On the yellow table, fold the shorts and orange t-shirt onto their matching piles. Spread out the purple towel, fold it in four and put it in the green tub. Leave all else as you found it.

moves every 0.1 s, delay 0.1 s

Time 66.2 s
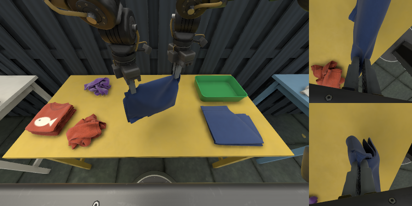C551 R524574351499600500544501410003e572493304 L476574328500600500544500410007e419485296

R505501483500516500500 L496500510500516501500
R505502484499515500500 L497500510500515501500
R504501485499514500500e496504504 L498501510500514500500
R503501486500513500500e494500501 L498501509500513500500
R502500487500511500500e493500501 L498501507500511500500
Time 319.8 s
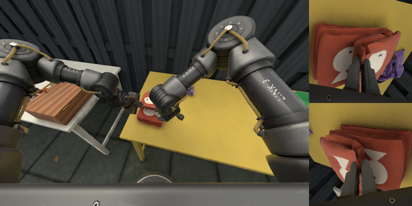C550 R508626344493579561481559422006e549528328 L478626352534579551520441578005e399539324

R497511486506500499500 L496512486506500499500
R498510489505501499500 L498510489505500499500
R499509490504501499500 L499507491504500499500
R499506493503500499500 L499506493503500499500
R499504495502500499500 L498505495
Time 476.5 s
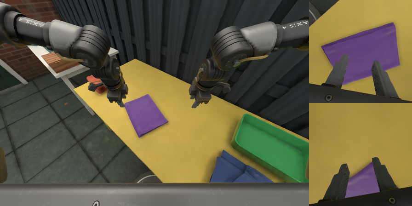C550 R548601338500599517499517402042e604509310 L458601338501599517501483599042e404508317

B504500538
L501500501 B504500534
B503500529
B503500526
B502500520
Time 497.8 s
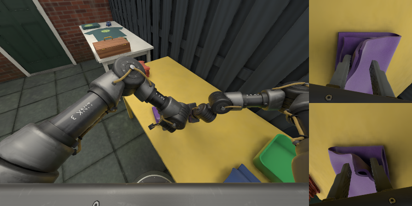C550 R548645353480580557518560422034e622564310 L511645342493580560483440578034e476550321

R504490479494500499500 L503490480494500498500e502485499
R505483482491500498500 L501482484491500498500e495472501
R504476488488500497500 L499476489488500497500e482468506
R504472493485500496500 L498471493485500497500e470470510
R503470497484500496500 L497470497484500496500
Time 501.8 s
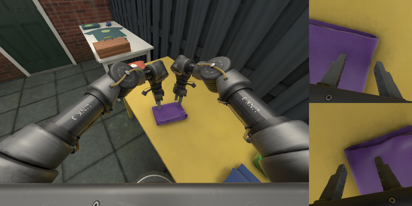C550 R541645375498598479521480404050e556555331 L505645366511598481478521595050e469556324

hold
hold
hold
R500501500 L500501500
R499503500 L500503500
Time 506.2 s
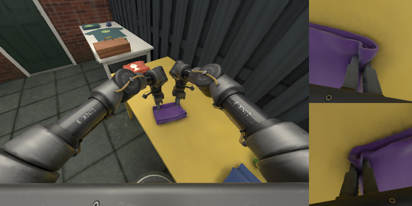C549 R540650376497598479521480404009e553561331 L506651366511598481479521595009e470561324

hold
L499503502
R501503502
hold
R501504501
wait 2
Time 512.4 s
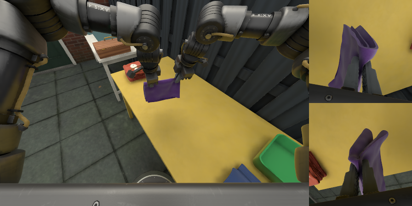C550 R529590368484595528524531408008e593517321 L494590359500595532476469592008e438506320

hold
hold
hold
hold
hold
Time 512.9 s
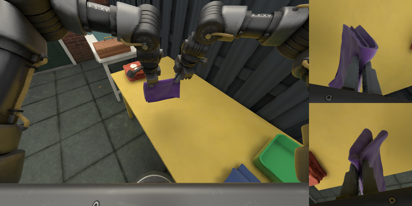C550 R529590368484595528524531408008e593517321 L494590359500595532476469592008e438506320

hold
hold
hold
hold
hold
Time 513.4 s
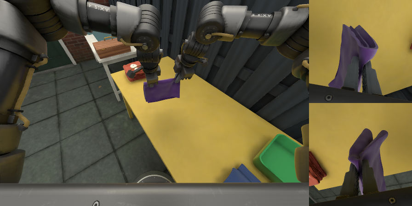C550 R529590368484595528524531408008e593517321 L494590359500595532476469592008e438506320

hold
hold
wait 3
B500500499
B500500495
B501500488
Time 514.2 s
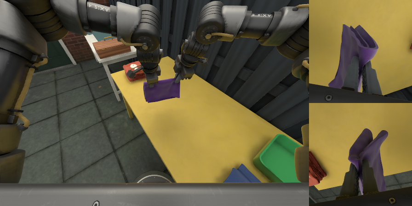C550 R529590368484595528524531408008e593517321 L494590359501595532476469592008e438506320

B502500479
R502500500 L502499500 B502500471
B502500463
L502499499 B503500457
B504500449
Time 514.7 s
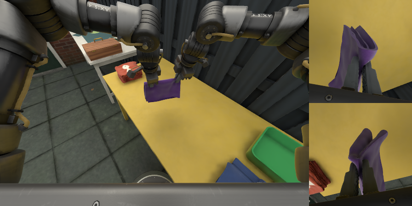C550 R529590368484595528524531408008e593517320 L494590359501595532476469592008e438506320

B504500443
R501500500 L501500500 B505500437
B505500433
B505500428
R501499499 L501500499500501500500 B505500424
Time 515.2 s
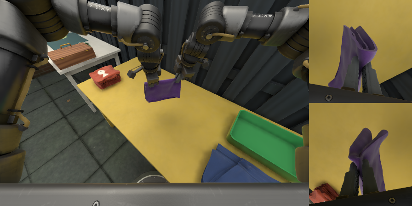C550 R529590368484595528525531408008e593518320 L494590359500595532476469592008e438506320

R501499499500502500500 B506500422
B506500418
B506500416
B506500415
B507500414
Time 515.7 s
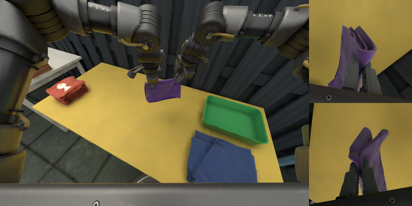C550 R529590368484595528524531408008e593517320 L494590359501595532476469592008e438506320

B507500417
B506500418
L499499500500501500500 B506500419
B506500423
B505500426
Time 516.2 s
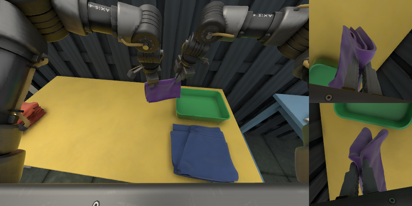C550 R529590368484595528524531408008e593517320 L494590359501595532476469592008e438506320

B505500431
B505500435
B505500442
L499500499 B504500448
B503500454
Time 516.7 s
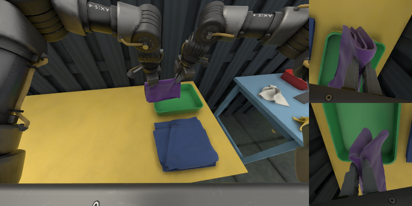C550 R529590368484595528524531408008e593517320 L494590359501595532476469592008e438506320

R498500499 B503500462
R498499499499500500500 L499499499 B503500469
L498500500 B502500477
B501500485
R498500500 L498500500 B501500493
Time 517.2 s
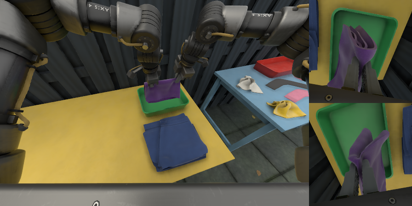C550 R529590368484595527524530408008e593517321 L494590359501595532476469592008e438506320

hold
R499500500
hold
hold
hold
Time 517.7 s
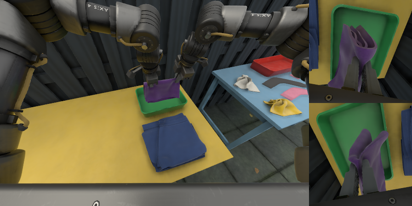C550 R529590368484595527524530408008e593518321 L494590359501595532476469592008e438506320

hold
hold
hold
hold
hold
hold
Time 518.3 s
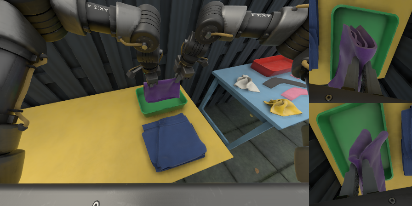C550 R529590368484595527524530408008e593518321 L494590359501595532476469592008e437506320

hold
L500500501
R500500504501501500500 L500500504501501500500
R499500510502501501500 L499500509502500501500
R498501517504500501500 L498501516503500501500
R497502522505500502500 L497502522505500502500
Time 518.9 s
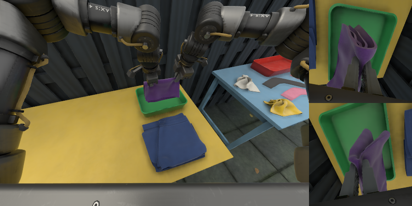C550 R528590371484594529524532408008e592518321 L493590362500594534476467591008e438506320

R496504527506500502500 L496503526506500502500
R495505529507500502500 L495504527507500502500
R494506530508500502500 L495505528507499502500
R494506529508500502500 L495506528508499502500
R495507529508500503500 L496507528508499502500
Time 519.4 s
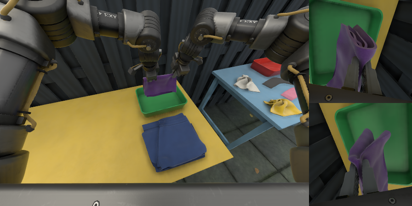C550 R526592384481591538524542412008e590522323 L491592374497591542476458588008e440510321

R496508529508499503500 L495508527508500502500
R495511529508499502500 L495510528508500502500e509510504
R494512529509499502500 L495512528508499502500
R494515528509500502500 L495515527508499502500
R495516526508500503500e496517505 L495517525508499502500
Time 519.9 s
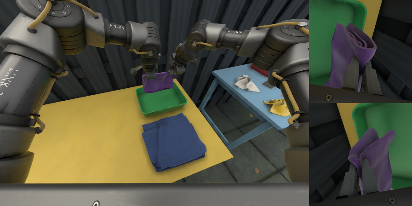C550 R524597398477585548524553418008e586529326 L489597388493585553477447582008e444515324

R495519521506499502500e496516504 L495519520507499502500
R495520517506499502500e495517505 L496520516506499501500
R496522512505499501500 L496522511504499501500
R497522510504499501500 L497522508504499501500
R498519507 L498519505
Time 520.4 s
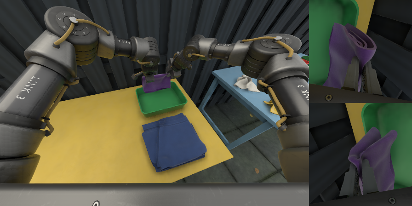C550 R521607407475580555523560423008e584537328 L487607397491580559477440577008e447524326

R499515504502499501500 L499514503
R499507501 L500507501
L500503500501499500500
L500500499
hold
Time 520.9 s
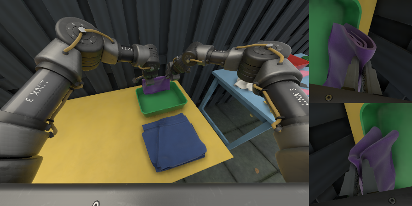C550 R521612409473579556524562425008e583542329 L486613398490579561476439575008e448529328

R500500500
R500500500501499500500
L500499500
hold
hold
hold
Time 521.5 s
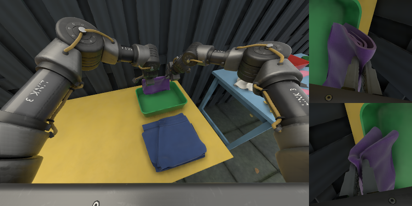C550 R521612409473578556524562425008e583542329 L486612398490579561476439575008e448529328

hold
hold
hold
hold
hold
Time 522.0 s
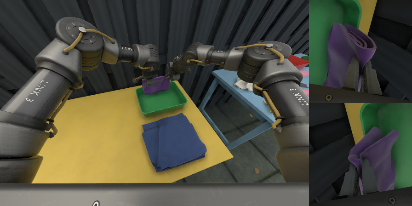C550 R521612409473578556524562425008e583542329 L487612398490579561476439575008e448529328

hold
hold
hold
R500501500 L500501500
R500503500 L500503500502500500500
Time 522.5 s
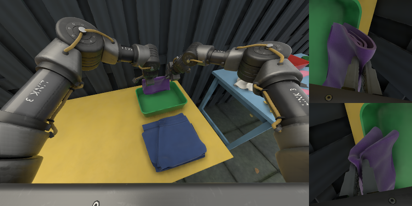C550 R521612409473578556524562425008e583542329 L487612398490579561476439575008e448529328

R500505500 L500505500
R500506500502500500500 L500505500
R500506500 L500505500
R500505499 L500505499502499501500
R500505499501499501500 L500506499
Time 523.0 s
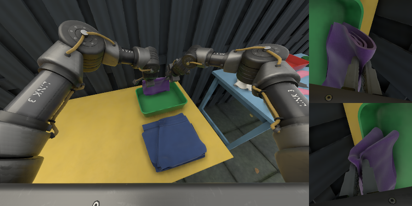C550 R521615409473578557524562426008e584544329 L487615398490578562476438575008e448530328

R500506498 L500506498
R501506498 L500505498501500500500
R501505498 L501505497
R501504497501500500500 L501504497
R501505497 L501505497e504501500
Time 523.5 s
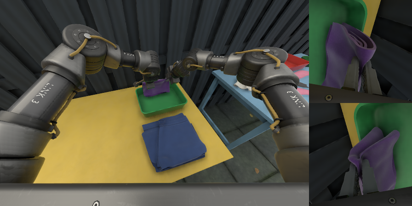C550 R521618408472578557524563426008e585546329 L487618397489577563476437574008e448532328

R501505496 L501504497
R501504496 L501504496
R501503495 L501503495
R501503495 L501503494
R502503494 L502502494
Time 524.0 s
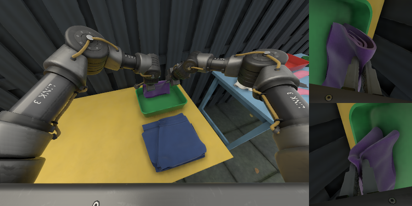C550 R522620406472577557524563426008e586547329 L487620395489577563476437574008e449533328

R502503494 L502502495
R502502495 L502502495
R501502495 L502503495
R501503495 L501503495
R501503494 L501503495
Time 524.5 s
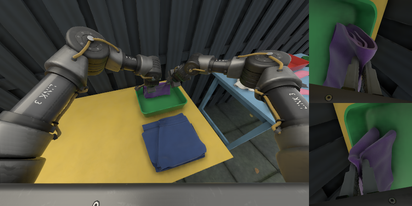C550 R522622404472577557524563426008e589548328 L488622392489577563476437574008e450534328

R502503495 L501503495
R502503495 L502503494
R502503495 L502503494
R502503495 L502504495
R501503495 L501504495
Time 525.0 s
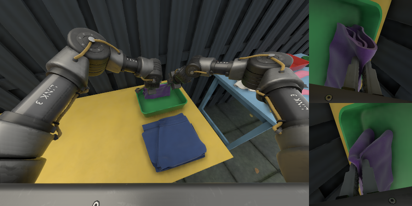C550 R523624401472577557524563426008e591549328 L489623390489577563476437574008e450534328

R501503495 L501503495
R501503495 L502503495
R502503495 L502503495
R502504495 L502504495
R502504495 L501503495
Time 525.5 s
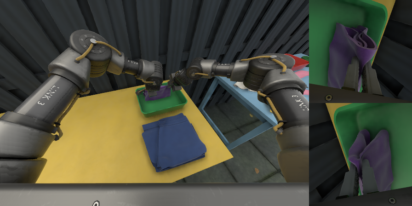C550 R524625399472577557524563426008e592550327 L490625388489577563476437574008e451536328

R501504495e501497501 L501503495500500500500
R501503495500500500500e502499500 L501503495
R501503495e502500499 L501504495e498506501
R502503495e503502499 L502504495e497507501
R502503495e503502499 L502504495e497507501
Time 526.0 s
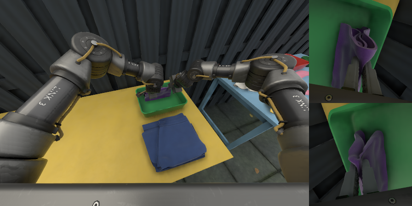C550 R525627396472578556524562426008e594550327 L491627385489578562476437574008e451537329

R501503495 L502503495
R501504495 L501503495500500500500
R501504495500500500500 L501503495
R502504495 L501504495
R502504495 L501504496
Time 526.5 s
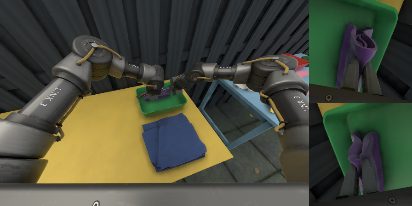C550 R526629394472578556524562426008e595550326 L491629383489578562476438574008e450539329

R502504495 L502504496
R502503495 L502504495500500500500
R501503495500500500500 L502504494
R501503495 L501504495
R501504495 L501504495
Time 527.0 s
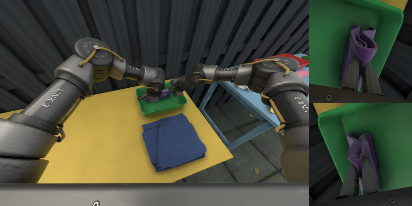C550 R527631391473578556524562425008e596551326 L492631380490578561476438575008e451540329

R501504496 L501504495500500500500
R501504496 L502503495
R502504495500500500500 L502503496
R502504495 L501504496500500500500
R501504495 L501504495
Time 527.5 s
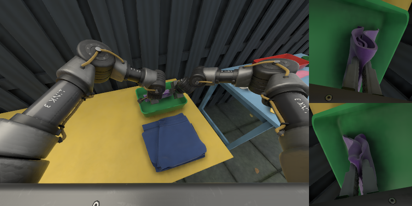C550 R527633389473579555524561425008e598553325 L493633378490579561476438575008e452542329

R501504495500500500500 L501504495
R501504495 L502504495500500500500
R502504496499499499500 L502504495499500500500
R502504496 L502504495
R501504496 L501504495
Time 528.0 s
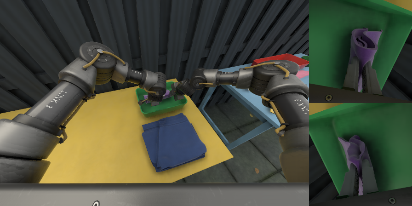C550 R528635387473580554525560424008e599554325 L494635376490579560476439576008e452543329

R501504495500500500500 L501505495
R501504495 L501504496499500499500
R502504495499500500500 L501504496
R501504495 L501504496
R501504495 L501505495
